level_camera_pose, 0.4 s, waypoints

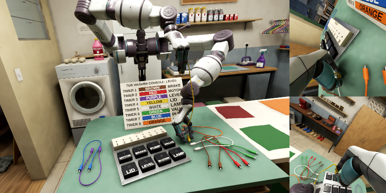R 158 145 718, 4 100 1, 10 1 -99, 0, tips 21 42 152, 24 69 155, 9 56 79. L 195 509 705, 34 86 -39, 88 -14 46, 9, tips 22 -37 153, 23 -79 155, 9 -54 93. Base. Camera 536, -2 35 94, 100 7 0
R539536430504600501510501401000t500500500i500500500m500500500 L549627426534586461588486546009t500500500i500500500m500500500 B500500500

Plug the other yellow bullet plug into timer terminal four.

Rt504520493i504480492 L549628427534586461588486546009
